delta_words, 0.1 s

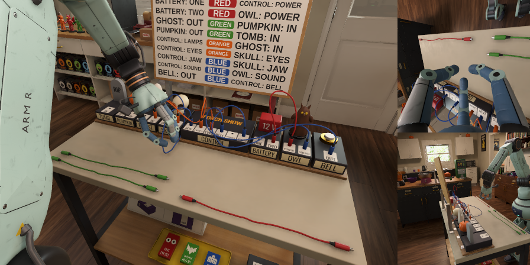R -76 354 493, 47 81 -35, -46 57 69, 22, tips 0 -19 146, 17 10 147, -17 10 146. Base. Camera 491, 0 56 83, 100 0 0

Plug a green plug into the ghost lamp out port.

R left 35 down 23 near 2 tipnear 8 ccw 10 tipright 2 open 1t500500500i500500500m499501501 B500500500
